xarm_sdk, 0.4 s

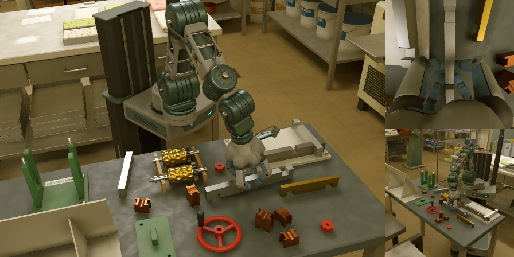R 540 -148 37, 8 16 -98, 29 -95 -13, 27, tips 0 -23 156, 23 0 157, 0 23 156, -23 0 157. Base. Camera 1043 -877 817, -58 59 -56, 73 68 -5
arm.set_servo_cartesian([539.9, -148.4, 37.1, -172.6, -7.2, 16.3])
arm.set_gripper_position(143)
arm.move_thumb(0.0, -23.0, 156.4)
arm.move_index(23.1, 0.0, 156.7)
arm.move_middle(0.0, 23.1, 156.4)
arm.move_ring(-23.2, 0.0, 156.6)
base.move(0.0, 0.0, 0.0)

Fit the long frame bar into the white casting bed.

arm.set_servo_cartesian([539.5, -148.1, 70.4, -172.7, -7.3, 16.4])
arm.set_gripper_position(61)
arm.move_thumb(0.0, -1.5, 145.3)
arm.move_index(-9.4, 0.0, 136.2)
arm.move_middle(0.0, -8.9, 136.9)
arm.move_ring(9.3, 0.0, 137.1)
